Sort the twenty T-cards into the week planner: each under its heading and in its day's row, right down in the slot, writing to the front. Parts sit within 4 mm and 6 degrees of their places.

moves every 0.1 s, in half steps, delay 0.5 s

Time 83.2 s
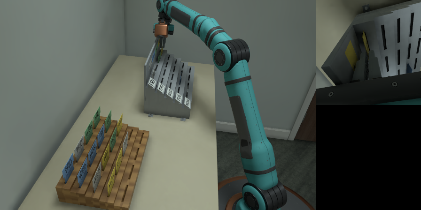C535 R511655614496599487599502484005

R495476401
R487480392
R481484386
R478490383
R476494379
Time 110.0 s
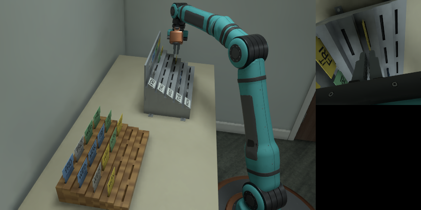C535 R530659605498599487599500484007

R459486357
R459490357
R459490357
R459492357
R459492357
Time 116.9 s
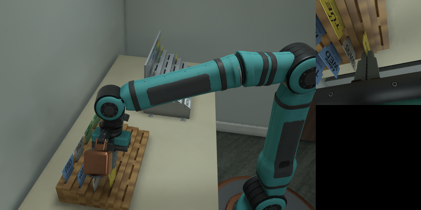C535 R467668399498599487599500484000

R573466627
R573468629
R573472629
R573474629
R571476630
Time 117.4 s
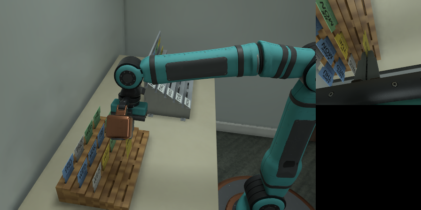C535 R481654423498599487599500484000

R571478630
R569482632
R568484633
R566486634
R564490635
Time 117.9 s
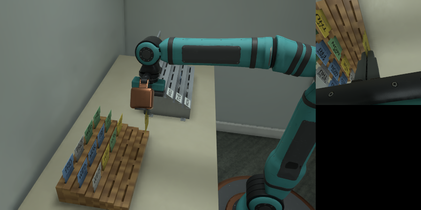C535 R495647449498599486599500484000

R564492635
R563496636
R563498636
R559502638
R559504638
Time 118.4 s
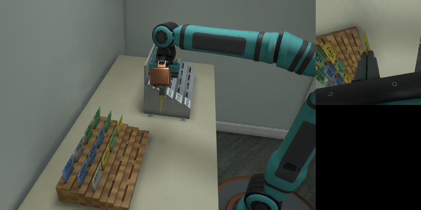C535 R509644476498599486599500484000

R557508639
R557508639
R556512640
R553514640
R553516640
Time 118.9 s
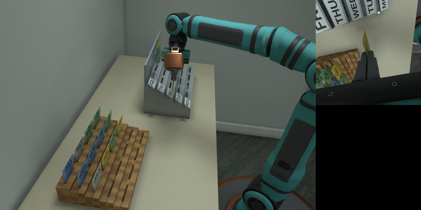C535 R522643503497599487599500484000

R552516638
R552518638
R550520639
R549524640
R549526640
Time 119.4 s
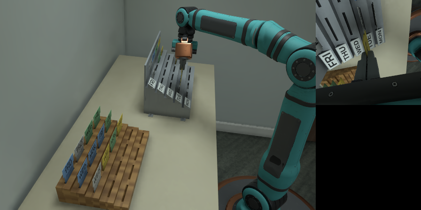C535 R533645532497599487599500484000

R546528640
R545530638
R539534637
R536538632
R528542623
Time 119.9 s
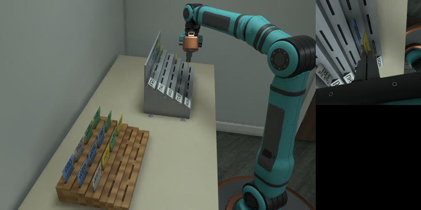C535 R543649560498599487599500484000

R520544611
R509544590500500500500
R502542568
R500528540
R500514519
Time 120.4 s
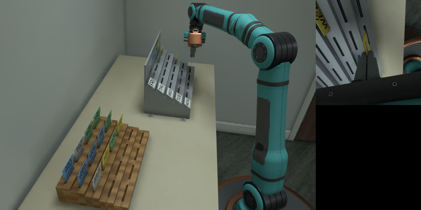C535 R552655589498599487599500484000

hold
hold
hold
hold
hold
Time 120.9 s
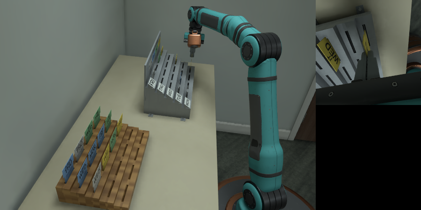C535 R554664606498599486599500484000

R501496494
hold
hold
R502496496
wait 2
R502504499
R500514500
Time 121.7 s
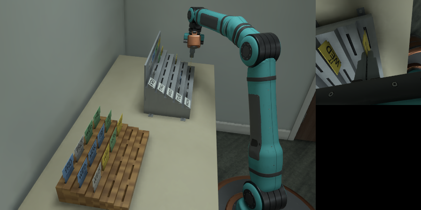C535 R554665608498599487599500484000

R500520500
R502524499
R503534498
R503546498
R502554499
R501554497
R502544499
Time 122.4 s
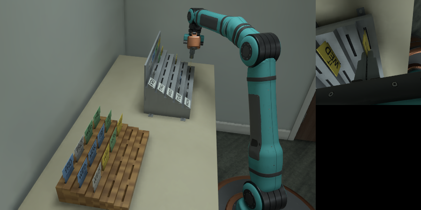C535 R554667608498599487599500484000

R501532497
R502518499
hold
hold
hold
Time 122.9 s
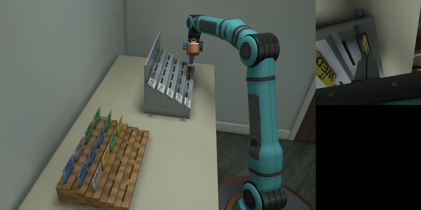C535 R554677608498599487599500484000

R502496499500500500510
R501496497500500500508
hold
hold
hold
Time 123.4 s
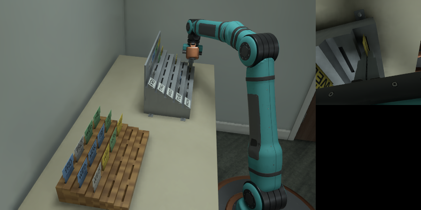C535 R554681608498599487599500484000

hold
R503474498
R502450496
R501428483
R497422466
R492424441
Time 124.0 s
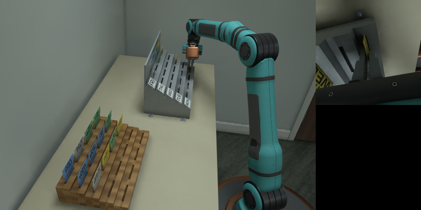C535 R554681608498599487599500484007

R491428420
R487434399
R484440384
R479444373
R477450367
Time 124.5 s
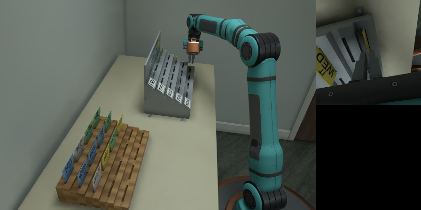C535 R554673606498599487599500484007

R474456362
R470464359
R466470357
R464474357
R459478357
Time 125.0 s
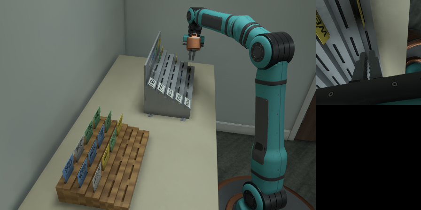C535 R550660586498599487599500484007

R455482358
R450486361
R444490362
R437492367
R429496370
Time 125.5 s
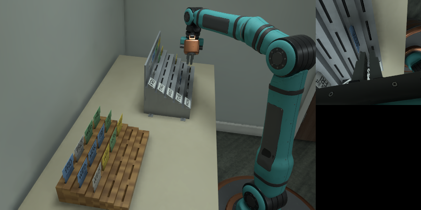C535 R545653561498599487599500484007

R422500374
R417502377
R411504382
R404506386
R397508390
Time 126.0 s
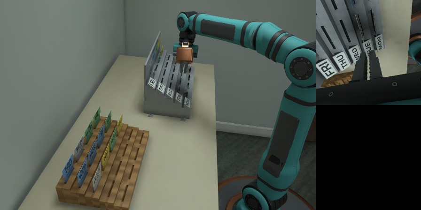C535 R533650529498599487599499484007

R393512395499500503518
R389516400
R387518407
R383522412
R382526417
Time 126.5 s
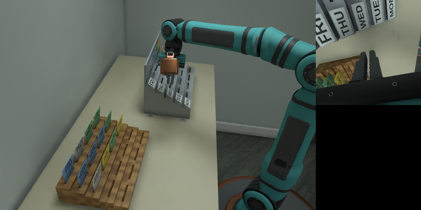C535 R516651505499599487599499484007

R386532424
R390534431
R400538441
R412540450
R430540462
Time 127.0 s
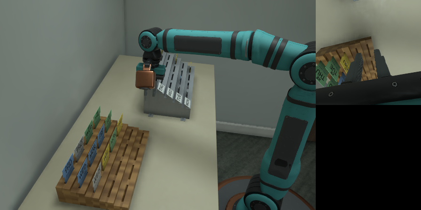C535 R496654486498599487599500484025

R449536473
R470526484
hold
R496504498500500500500
hold
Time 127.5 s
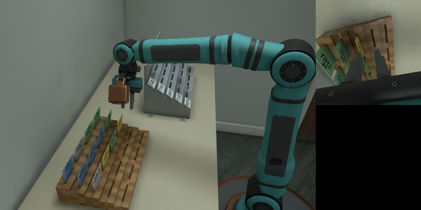C535 R473661472498599487599500484025

hold
hold
hold
hold
hold
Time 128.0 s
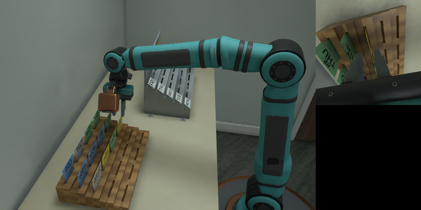C535 R465667468498599487599500484025

hold
R504518499
R504538499
R504550499
R502546499
R502528499
R502512499
R502502499
R502498499500500500490
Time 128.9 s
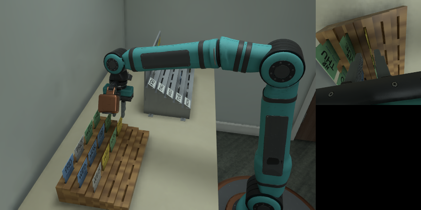C535 R465670468498599487599500484025

R502498499
hold
hold
R502498499500500500486
hold
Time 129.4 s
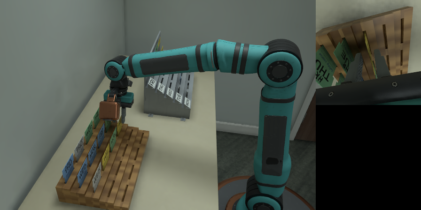C535 R465676468498599487599500484025

hold
hold
R502478499
R502454499
R508428505
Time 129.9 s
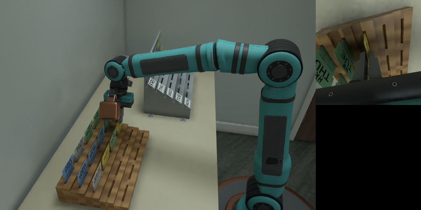C535 R465676468498599487599500484001

R516410513
R532402531
R546396549
R562400565
R572402577
R579410587
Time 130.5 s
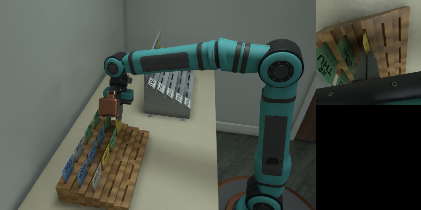C535 R465671468498599487599500484000

R581420595
R581430602
R582440607
R579450613
R575460618503500501500
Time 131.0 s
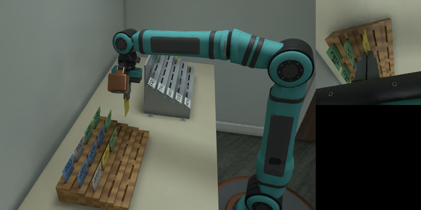C535 R474651478498599487599500484000

R568470623
R563478626
R557488628
R552494631500500500500
R548500631
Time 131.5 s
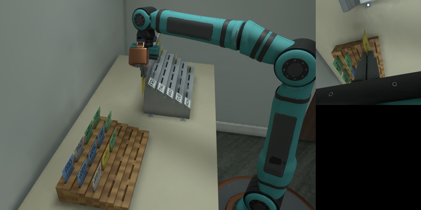C535 R489638497498599486599500484000

R541504633
R538508635
R536510636
R536512639
R534512640
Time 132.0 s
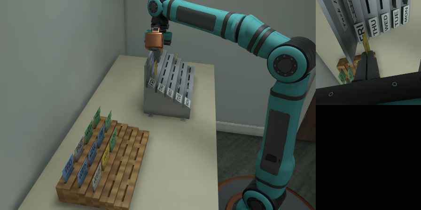C535 R503632525497599487599501484000

R534514640
R533514641503500501500
R533516641
R533518641
R530524638
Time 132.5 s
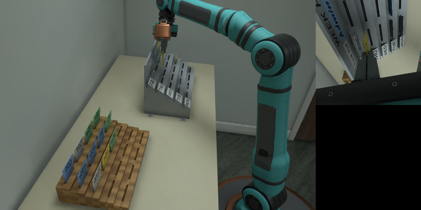C535 R510634550497599486599501484000

R527528633
R522534622
R516536609
R512540588
R505538566
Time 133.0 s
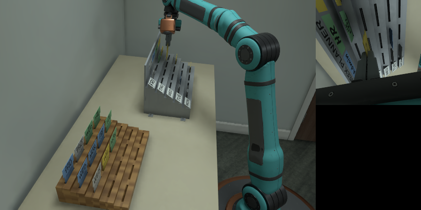C535 R517638582496599487599502484000

R502526539
R502512518
hold
hold
hold
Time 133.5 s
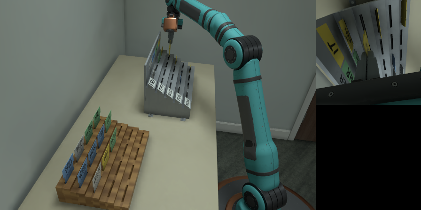C535 R522645607496599487599502484000

hold
R502506499
R502514499
R502520499
R501524497
R501534497
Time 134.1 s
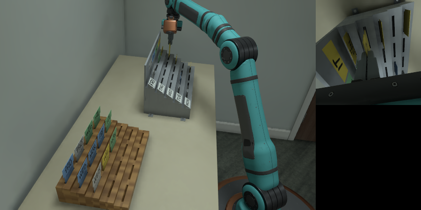C535 R522649613497599487599501484000

R501546497
R499554498
R501554497
R501544497
R502532499
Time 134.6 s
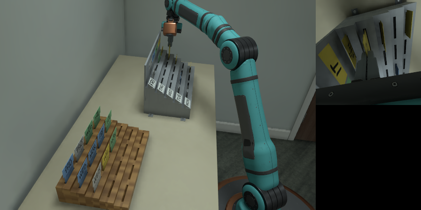C535 R522652613497599487599501484000

hold
R502506499
hold
hold
hold
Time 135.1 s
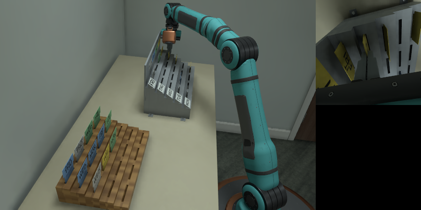C535 R521662613497599487599501484000

R502496499500500500510
R502496499500500500508
hold
hold
R502496496
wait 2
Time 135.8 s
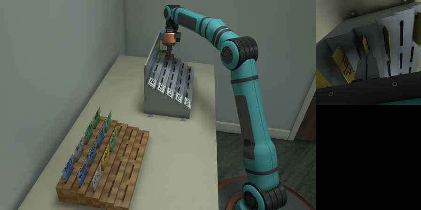C535 R521665613497599487599501484003

hold
R502474499
R502450496
R504430481
R506426458
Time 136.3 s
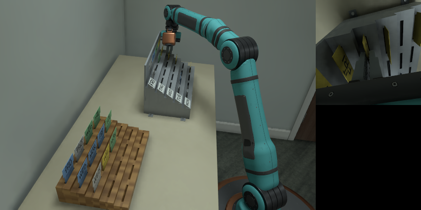C535 R521665613497599487599501484007

R501432428
R495440405
R488452383
R482462371
R479472361
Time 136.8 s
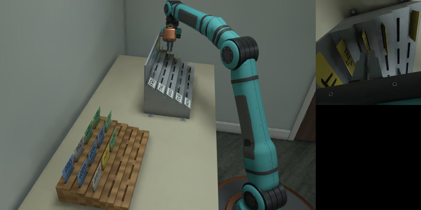C535 R522658612497599487599501484007

R476480358
R474488354
R471492354
R471496354
R470500352
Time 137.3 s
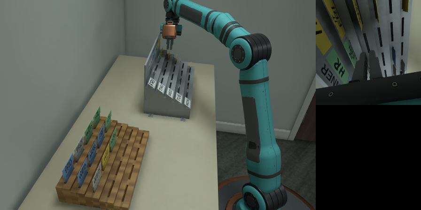C535 R520648591497599488599501484007

R469504353
R469506353
R468506356
R468508356
R465510355499500498500
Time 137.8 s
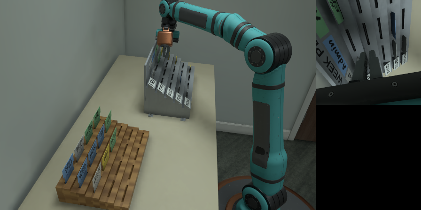C535 R513646561497599488599501484007

R461510356
R456510356
R451510360
R448510362
R442512364
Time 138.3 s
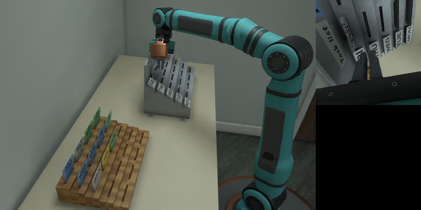C535 R506648532497599488599501484007

R437512367
R432514367498500501518
R427516371
R424518373
R422520374
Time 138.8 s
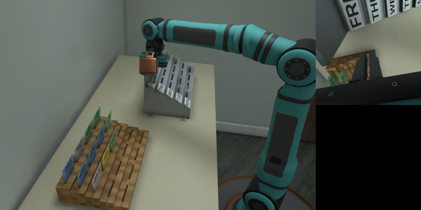C535 R497651503498599488599500484007

R424522376
R424526380498498501500
R427530385
R432536396
R440540408
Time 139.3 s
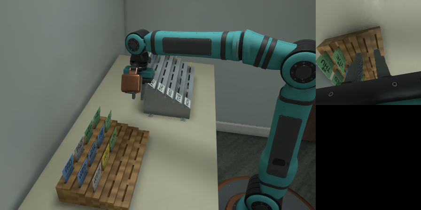C535 R484654479498599488599500484025

R453540428
R463538448
R478526469
hold
hold
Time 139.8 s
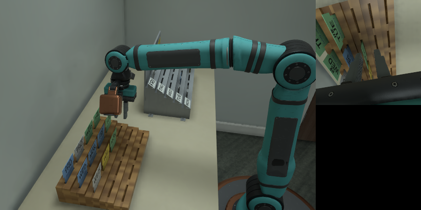C535 R467661453499599488599500485025

R502498499
hold
hold
R502520499
R500540500
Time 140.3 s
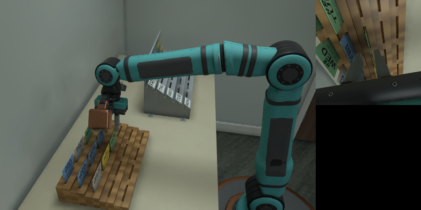C535 R461667444498599487599500485025

R500552500
R500548500
R503530501
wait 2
R502496499500500500490
hold
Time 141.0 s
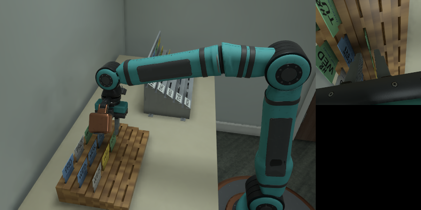C535 R461671444498599487599500485025

hold
hold
R502498499500500500486
hold
hold
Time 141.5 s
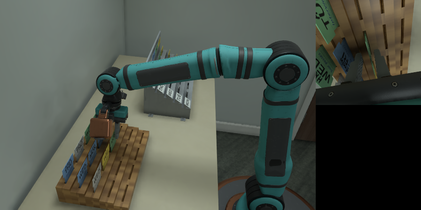C535 R461677444498599487599500485022

hold
R502472499
R504446502
R514418517
R527408537
